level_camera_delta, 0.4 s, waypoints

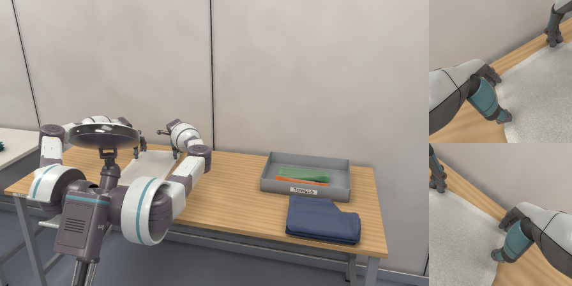R -253 976 2114, -4 100 2, 13 -1 99, 66, tips 21 16 153, 30 102 154, 5 102 154. L -488 976 2138, 5 100 -1, -23 1 -97, 90, tips 22 -3 153, 30 -114 155, 6 -113 154. Base. Camera 1799, -1 40 92, 100 2 0

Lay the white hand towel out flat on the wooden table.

R501502505500500500516t500491500i500506500m500506500 L502502505500500500517t500508499i500494499m500490500 B500500500
